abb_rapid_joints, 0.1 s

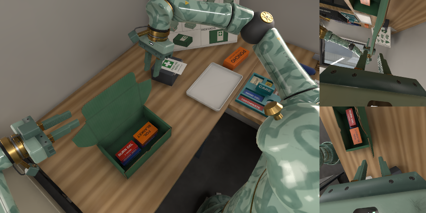R joints 125 35 -96 74 -98 108 -77, 595 -175 226, 3 28 -96, 99 -11 0, 34. L joints 95 32 -57 54 -72 102 79, 630 132 266, -11 -96 -24, 99 -11 -1, 30. Torso joints 227. Base. Camera 261 198 724, 36 -44 -82, -80 -60 -2
T_ROB_R: MoveAbsJ [124.6,34.6,-95.5,74.4,-98.0,108.2,-76.7], vmax, fine, tool0;
T_ROB_R: g_MoveTo 33.9;
T_ROB_L: MoveAbsJ [94.6,31.9,-57.2,54.3,-71.6,102.3,78.9], vmax, fine, tool0;
T_ROB_L: g_MoveTo 30.3;
Set_torso [227.1];
Set_base [0.0,0.0,0.0];

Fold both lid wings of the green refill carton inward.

T_ROB_R: MoveAbsJ [124.5,34.7,-95.5,74.6,-98.1,108.1,-76.6], vmax, fine, tool0;
T_ROB_L: MoveAbsJ [94.2,31.6,-57.1,55.0,-71.5,101.3,79.7], vmax, fine, tool0;
